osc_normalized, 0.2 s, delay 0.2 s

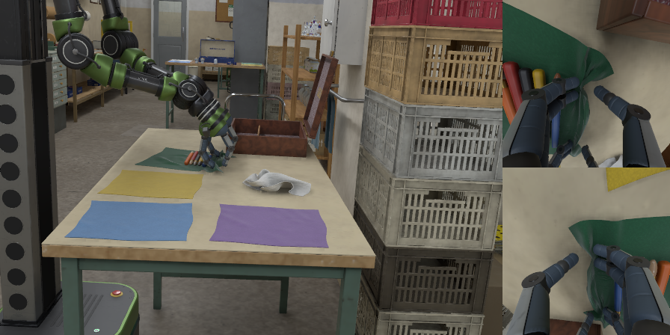R 550 -123 873, 17 0 -98, -98 11 -17, 22, tips 0 -20 145, 12 19 146, -12 19 147. L 554 32 873, 17 0 -99, 99 2 17, 22, tips 0 20 145, 12 -18 146, -12 -19 147. Base. Camera 666 -1804 1286, -1 97 -25, 100 2 5

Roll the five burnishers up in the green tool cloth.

[0.025, -0.007, -0.001, 0.008, -0.003, -0.016, 0.65, 0.000, 0.000, 0.000, 0.000, 0.000, 0.000, 0.000, 0.000, 0.000, 0.041, -0.009, -0.003, 0.001, 0.003, -0.005, 0.63, 0.000, 0.000, 0.000, 0.000, 0.013, 0.001, 0.000, 0.000, 0.000, 0.000, 0.000, 0.000]
